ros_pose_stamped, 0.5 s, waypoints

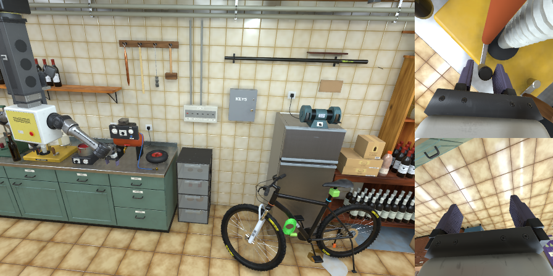R 302 -412 1069, 0 0 -100, 0 -100 0, 94. L 383 583 1029, 38 41 -83, 73 -69 0, 39. Base. Camera -1314 -1726 2157, 89 22 -39, 25 -97 2
right_pose: {position: {x: 0.3022, y: -0.4119, z: 1.0687}, orientation: {x: 1.000, y: 0.001, z: 0.000, w: 0.001}}
right_gripper: {position: 0.0940}
left_pose: {position: {x: 0.3828, y: 0.5830, z: 1.0290}, orientation: {x: -0.878, y: -0.379, z: -0.269, w: 0.117}}
left_gripper: {position: 0.0394}
base: {forward: 0.0000, left: 0.0000, turn_left: 0.000}

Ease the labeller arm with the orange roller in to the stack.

right_pose: {position: {x: 0.3021, y: -0.4119, z: 1.0687}, orientation: {x: 1.000, y: 0.001, z: 0.000, w: 0.001}}
left_pose: {position: {x: 0.3435, y: 0.5412, z: 1.0903}, orientation: {x: -0.879, y: -0.379, z: -0.264, w: 0.115}}
left_gripper: {position: 0.0688}
base: {forward: 0.0001, left: -0.0003, turn_left: 0.000}
